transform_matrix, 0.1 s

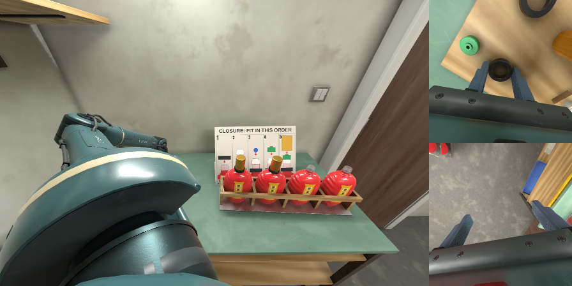R 377 -299 343, 0 0 -100, 0 100 0, 110. L 173 676 23, 0 0 -100, -100 7 0, 41. Base. Head 56 32. Camera 79 74 586, 47 70 -54, 83 -56 0
right matrix: -1.000 0.002 0.001 0.377 0.002 1.000 -0.001 -0.299 -0.001 -0.001 -1.000 0.343; gripper: 0.110
left matrix: -0.069 -0.998 -0.004 0.173 -0.998 0.069 0.000 0.676 0.000 0.004 -1.000 0.023; gripper: 0.041
base: 0.000 0.000 0.000
head: 0.977 0.566

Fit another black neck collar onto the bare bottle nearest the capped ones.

left matrix: -0.069 -0.998 -0.004 0.173 -0.998 0.069 0.001 0.676 0.000 0.004 -1.000 0.031; gripper: 0.037
